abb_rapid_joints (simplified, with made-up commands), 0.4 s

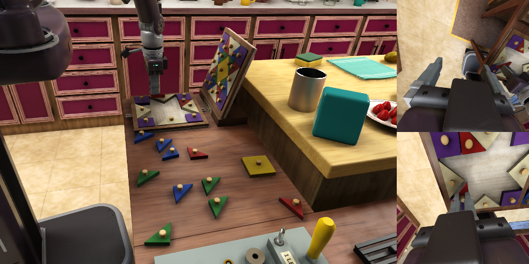R joints -38 53 27 79 0 21 46, 394 68 64, 0 0 -100, -13 -99 0, 12. L joints 14 29 28 93 1 30 -14, 450 283 196, 1 0 -100, 0 -100 0, 94. Torso joints 794. Base. Camera 132 -820 502, 37 74 -55, 91 -42 5
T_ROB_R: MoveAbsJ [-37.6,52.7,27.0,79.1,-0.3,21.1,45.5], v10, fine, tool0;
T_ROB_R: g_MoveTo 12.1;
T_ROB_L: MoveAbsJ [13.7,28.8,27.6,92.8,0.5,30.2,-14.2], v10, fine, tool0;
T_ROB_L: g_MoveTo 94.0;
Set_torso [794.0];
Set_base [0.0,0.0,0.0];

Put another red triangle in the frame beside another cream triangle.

T_ROB_R: MoveAbsJ [-37.7,54.7,27.2,77.7,-0.3,20.2,45.6], v30, fine, tool0;
T_ROB_R: g_MoveTo 0.0;
T_ROB_L: MoveAbsJ [13.7,28.9,27.6,92.7,0.5,30.2,-14.2], v10, fine, tool0;
Set_base [-0.2,0.0,0.0];
